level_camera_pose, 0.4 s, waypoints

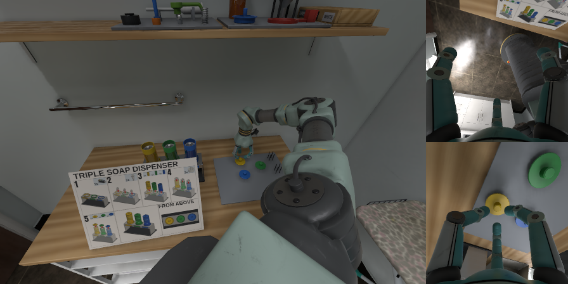R 150 625 603, 0 100 0, 12 0 -99, 32, tips 0 -24 146, 21 12 147, -21 12 147. L -401 210 68, 0 100 0, 65 0 76, 142, tips 0 82 147, 71 -41 147, -71 -41 147. Base. Head -50 41. Camera 693, 0 66 75, 100 0 0
R538656401500600500512500401032t500500500i500500500m500500500 L400553267500600500565500576142t500500500i500500500m500500500 B500500500 E500500

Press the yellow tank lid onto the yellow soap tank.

R537665401500600500512500401032
